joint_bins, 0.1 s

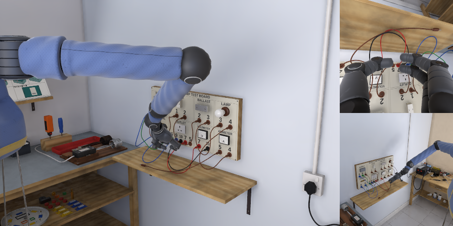R joints 87 72 -120 112 -17 -37 32, 787 -508 981, 70 -6 -71, 21 97 13, 14, tips 0 -19 159, 15 17 160, -15 18 160. Torso joints 887. Base. Camera -832 -1059 1577, 92 31 -24, 32 -95 -1

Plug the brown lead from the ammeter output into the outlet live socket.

131 126 126 126 127 139 121 23 128 128 128 128 128 128 128 128 128 128 128 128 128
